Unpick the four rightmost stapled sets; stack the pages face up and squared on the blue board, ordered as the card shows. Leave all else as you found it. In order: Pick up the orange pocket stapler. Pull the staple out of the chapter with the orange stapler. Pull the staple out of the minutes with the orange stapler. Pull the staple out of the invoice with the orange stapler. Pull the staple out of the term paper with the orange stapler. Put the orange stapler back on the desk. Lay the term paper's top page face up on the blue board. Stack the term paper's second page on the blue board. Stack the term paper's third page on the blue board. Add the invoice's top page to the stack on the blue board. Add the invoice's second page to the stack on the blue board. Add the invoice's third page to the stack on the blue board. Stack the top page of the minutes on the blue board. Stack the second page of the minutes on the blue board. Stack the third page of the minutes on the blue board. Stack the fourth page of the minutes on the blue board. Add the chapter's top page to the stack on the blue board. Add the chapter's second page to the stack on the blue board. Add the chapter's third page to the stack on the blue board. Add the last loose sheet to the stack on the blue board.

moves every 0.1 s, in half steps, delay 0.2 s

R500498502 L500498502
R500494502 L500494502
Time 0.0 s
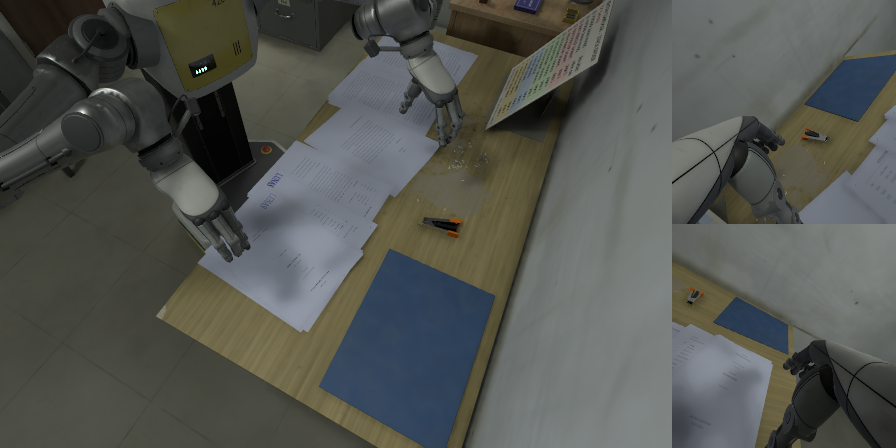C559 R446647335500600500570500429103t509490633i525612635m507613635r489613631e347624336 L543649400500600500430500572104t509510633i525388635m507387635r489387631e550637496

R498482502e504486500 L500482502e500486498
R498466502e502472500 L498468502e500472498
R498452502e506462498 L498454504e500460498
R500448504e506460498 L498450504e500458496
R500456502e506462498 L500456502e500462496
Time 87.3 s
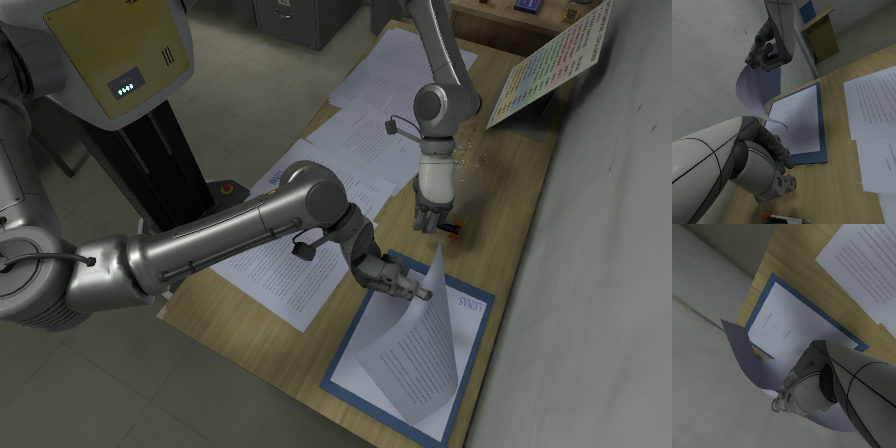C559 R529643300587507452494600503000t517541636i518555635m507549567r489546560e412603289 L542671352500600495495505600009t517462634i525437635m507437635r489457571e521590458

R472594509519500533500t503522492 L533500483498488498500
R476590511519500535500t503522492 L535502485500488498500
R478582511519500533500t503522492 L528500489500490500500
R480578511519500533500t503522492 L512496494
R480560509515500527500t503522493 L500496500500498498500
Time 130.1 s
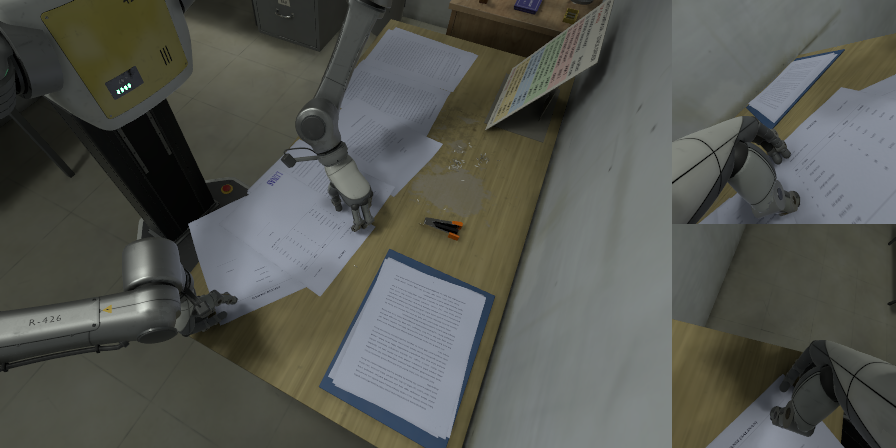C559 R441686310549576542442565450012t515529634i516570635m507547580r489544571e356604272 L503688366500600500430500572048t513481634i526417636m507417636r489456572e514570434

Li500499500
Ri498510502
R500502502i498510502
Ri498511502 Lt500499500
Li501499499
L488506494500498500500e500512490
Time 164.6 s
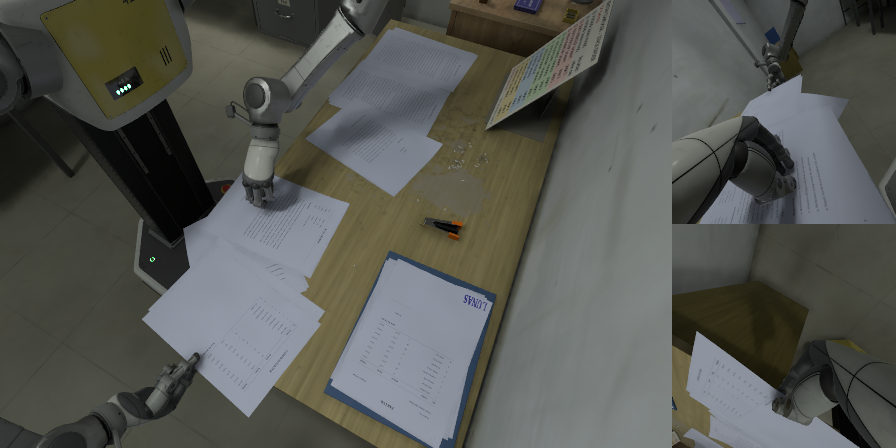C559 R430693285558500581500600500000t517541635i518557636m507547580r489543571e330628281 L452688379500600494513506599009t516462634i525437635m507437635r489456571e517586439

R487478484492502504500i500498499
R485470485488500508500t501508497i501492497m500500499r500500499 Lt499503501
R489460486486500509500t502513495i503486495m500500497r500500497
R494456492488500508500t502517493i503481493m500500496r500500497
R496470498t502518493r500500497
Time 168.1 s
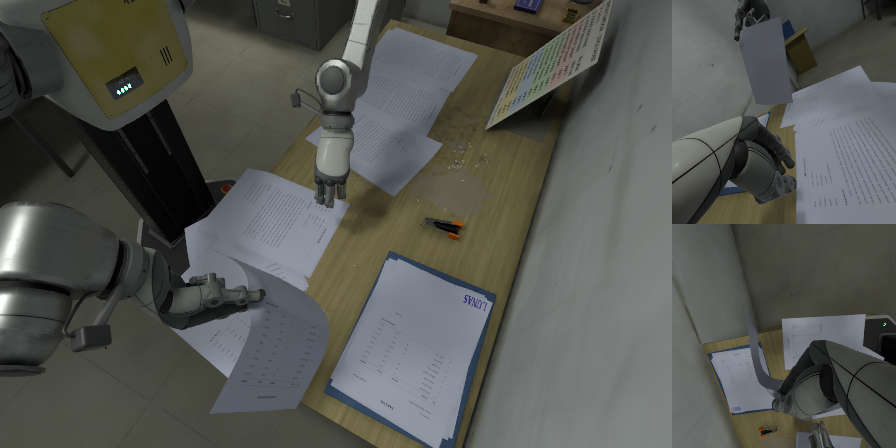C559 R472622291592535519466594492000t517541635i518556636m507548568r489547560e349584273 L494669366499600495506505600009t516462634i526437635m507437635r489456571e516564458

R593514520498538488500t502518494 L563502482498492500500
R595524522497538486500t502518494 L563502482498492498500
R597534524497538484500t502518494 L565500481500492498500
R597542524497536482500t502518494 L563500482500492500500
R599546526495534480500t502518494 L563500482500492500500
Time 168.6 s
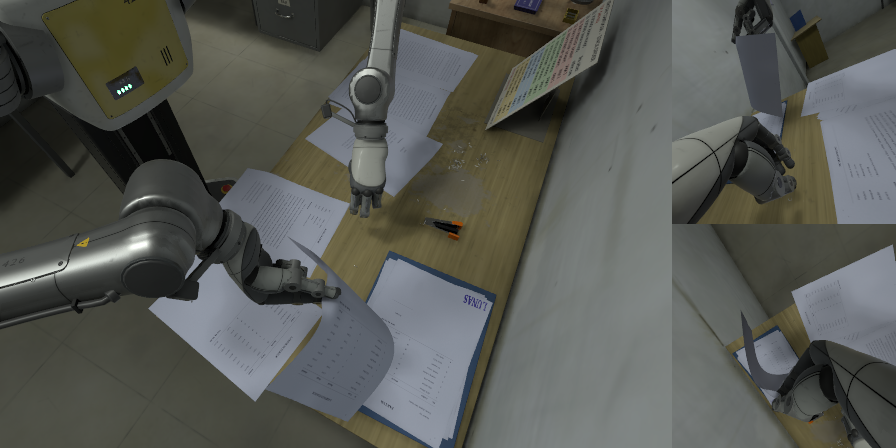C559 R497625294596525487475597501000t517541635i518556636m507548568r489547560e374586274 L511670361500600495499505600009t516462634i526437635m507437635r489456571e517566457

R599548526495534480500t502518494e618540543 L563500482498492498500
R599548526495534480500t502518494e618542555 L563500482498492498500e504516492
R595552526495534482500t502518493 L563500482500490498500e503522478
R555568522498522488500t502518493 L565504485502490498500e503524474
R509590514t502518493 L565504483502492498500e503526468
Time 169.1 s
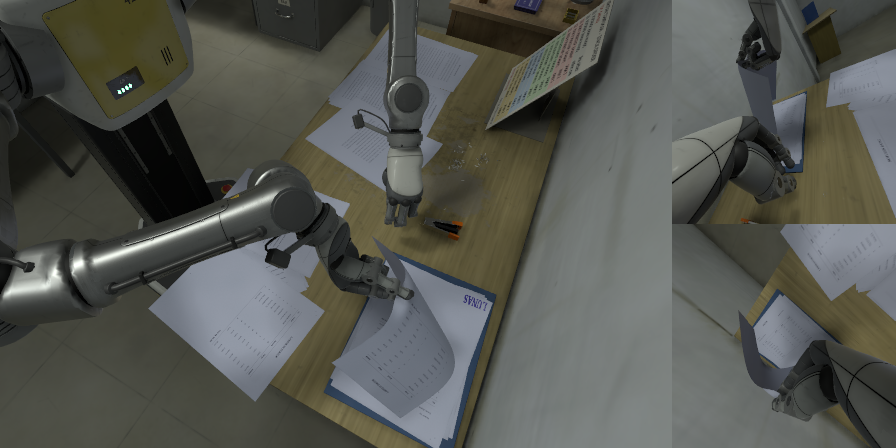C559 R524636298591507458493600502000t517542635i518556636m507548568r489547560e404595283 L527670355500600494492506600009t516462634i526437635m507437635r489456571e518569454

R476600507500502502500t502518494 L561500480500492498500e488492442
R468602509502500504500t502518494 L559498478500492496500e481482423
R468598513504500508500t502518494 L563496480500492496500e509558478
R471594515507500514500t502518494 L559502484502492498500
R471582515509500518500t502518494 L550514504
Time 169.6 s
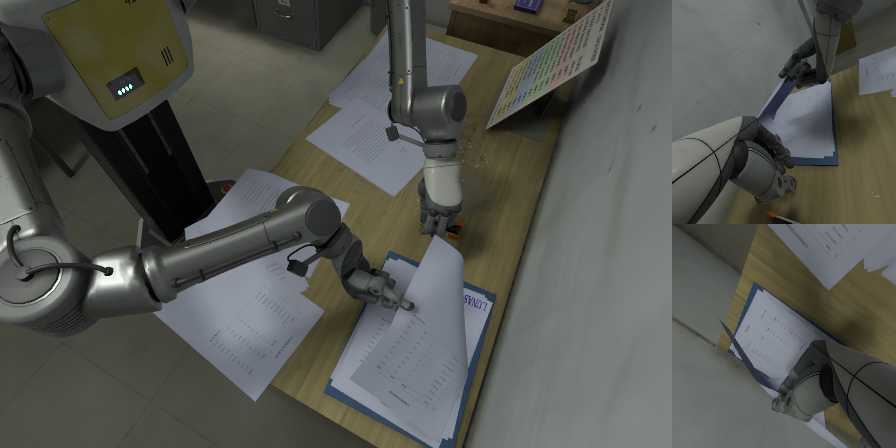C559 R525660302588506452495600503000t517542635i518556636m507548568r489547560e412609289 L545670349501600494485506599009t516462634i526437635m507437635r489456571e515568443

R471572515511500522500t502518494 L535522519
R470556513515500525500t502518494 L510508510
R470538511517500527500t502518493 L496494496498498500500
R474520511515500525500t502518493 L487496462
R478512511513500524500t502518493 L477498427
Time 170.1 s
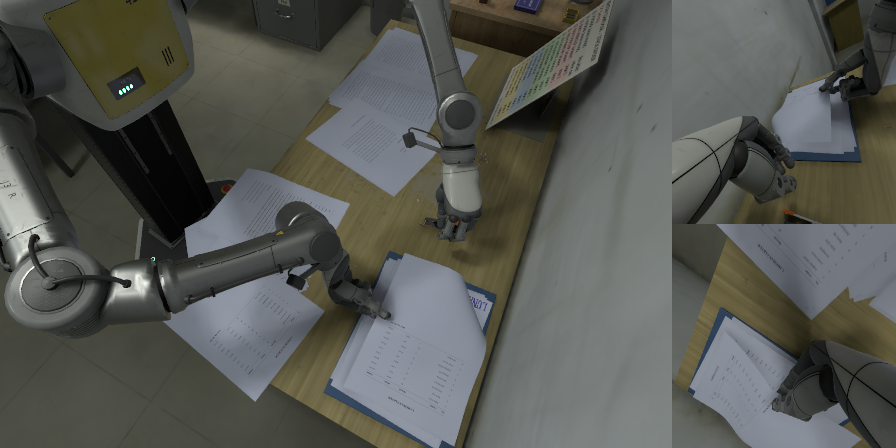C559 R518680305585526453477597512000t517542635i518556636m507548568r489547560e411617291 L552671348501600495482505598009t516462634i526437635m507437635r489456571e517577443

R486504505t502518494 L477500435
R494500500502500506500t502518494 L489498470
R498496502t502518494
R500494504500500500500t502518494
Rt502518494
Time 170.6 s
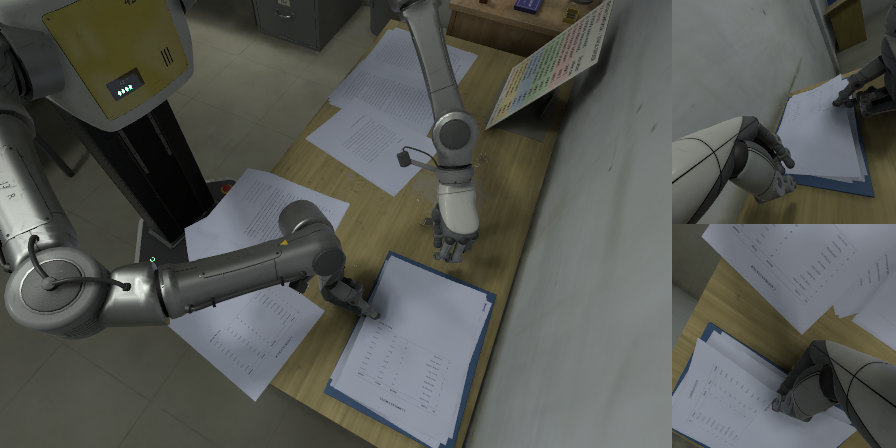C559 R514683307580541456464591519000t517541635i518556636m507548568r489547560e412617291 L549671336501600495481505598009t516462634i526437635m507437635r489456571e515578433

Rt502518494
Rt502518494
Rt502518494
Rt502518493
Rt502518493 L491498474
Rt502518493 L481500435
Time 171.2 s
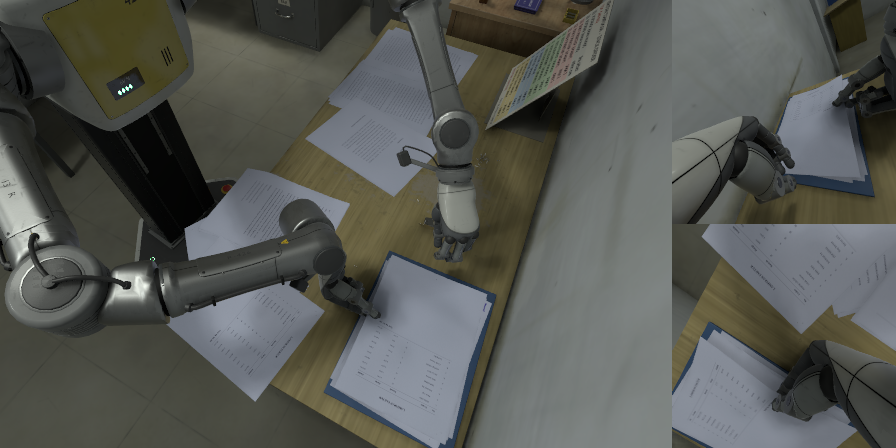C559 R514683307580541456464591519000t517542635i518556636m507548568r489547560e412617291 L549671337501600495481505598009t516462634i526437635m507437635r489456571e515578433

Rt502518494 L474508409
Rt502518494 L474518407
Rt502518494 L479542433
R498498502t502518494 L489570466
Rt502518494 L496570492
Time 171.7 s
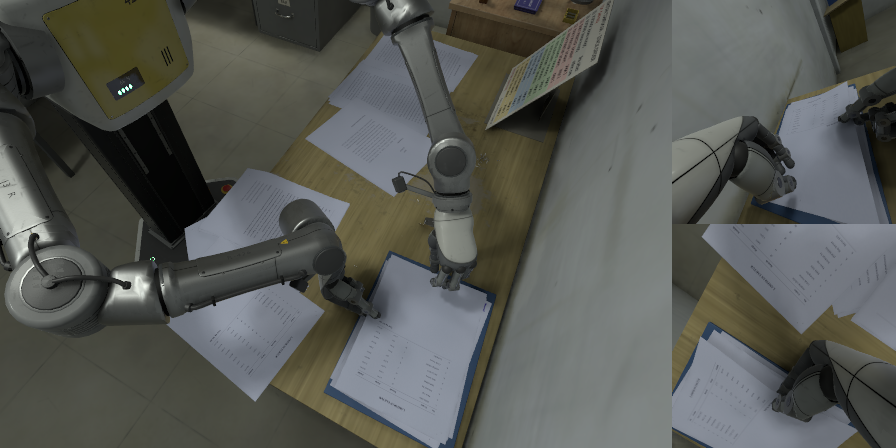C559 R514683307580541456464591519000t517541635i518556636m507548568r489547560e412617291 L545673321501600495481505598009t516462634i526437635m507437635r489456571e509583418

Rt502518494 L498548500
Rt502518494 L498520502
Rt502518494 L496508502
Rt501515495i502487495m500500501r500499501
Rt501506497i501497498m500499506r500498505 L498502504
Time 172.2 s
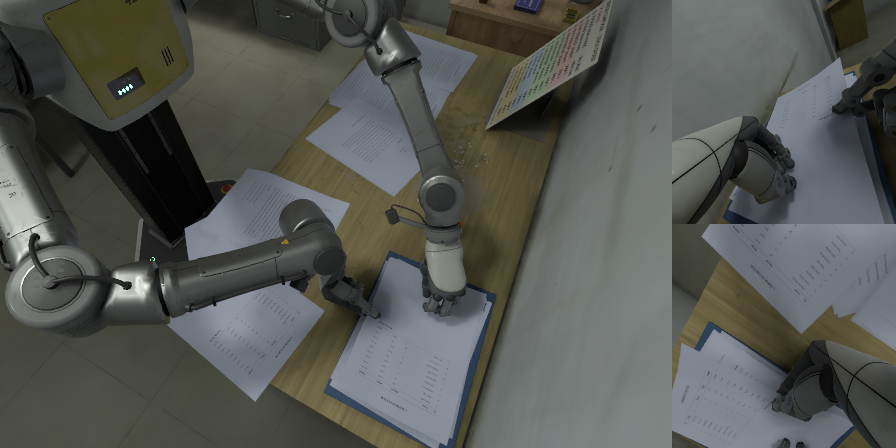C559 R514683307580541456464591519000t517542635i518556636m507548568r489547560e412617291 L544687316501600495481505598009t516462634i526437635m507437635r489456571e506597413

Rt499497499i499506500m500501508r500496508
Rt499495499i499508499m500499510r500498508
Rt499494500i499508500r500499506
Rt499497500i499504500
hold
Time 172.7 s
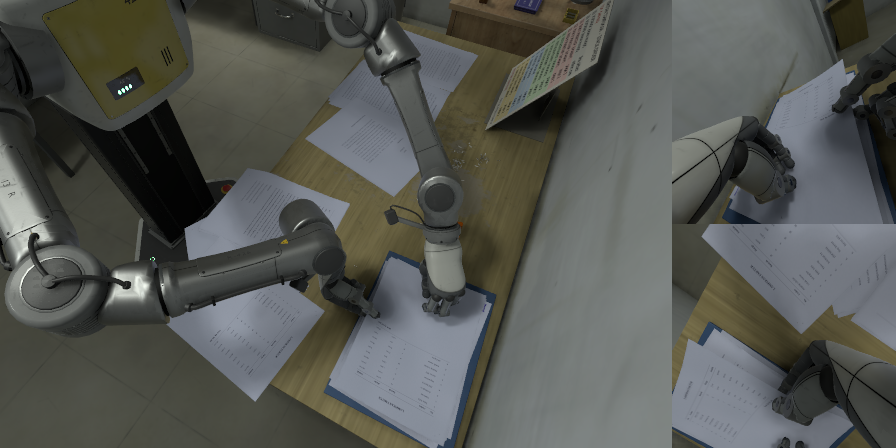C559 R514683307580540456464591519000t517540634i517561635m507548577r489543568e412617291 L544687316501600495481505598008t517461634i526437635m507437635r489456571e506597413

Rt500499500i500501500
R502494500504500510500t500498500i500502500
R504488498513500524500i500501500 Lt500501500
R508484498517500531500t499497500i499503500
R506486498519500533500t500499500i500502500
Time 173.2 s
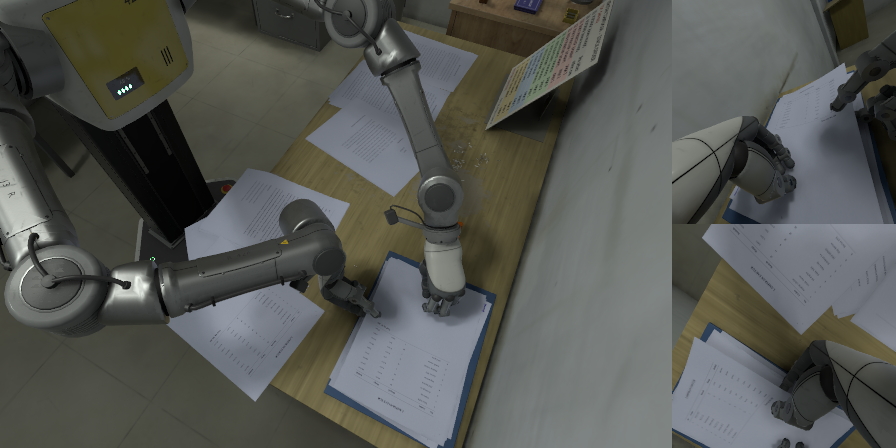C559 R514683307579543456462590520004t516536634i517565635m507547580r489543571e412616291 L544687316501600495481505598008t517461634i526437635m507437635r489456571e506597413

R502488500517500531500t499496500i499505500 Lt500501501
R494490504517500531500t500499500i500502500
R478492513515500527500t499496500i499504500
R463492521513500524500i500503500 Lt500502500
R453488522507500516500
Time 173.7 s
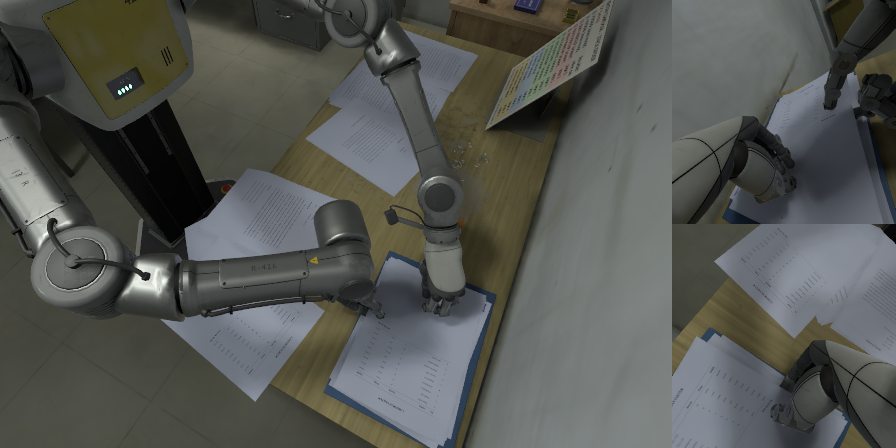C559 R514681307563570466439571534010t515532634i516569635m507547580r489543571e420614297 L544687316501600495481505598008t517461634i526437635m507437635r489456571e506597413

R455482522
R467484517
hold
R496496502
hold
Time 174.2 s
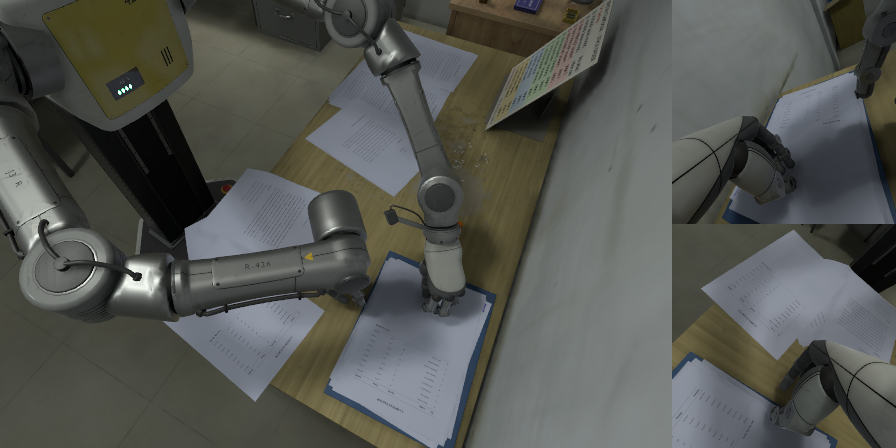C559 R504678312554579470431562537014t515529634i517572635m507547580r489543571e418612294 L544687316501600495481505598009t517462634i526437635m507437635r489456571e506597413

Lt500502501
R478500497500490500500 L498492504
R448502492500474498500 L498478504
R427504485500464498500 L500454512
R423504485500462498500 L503430524t500499500
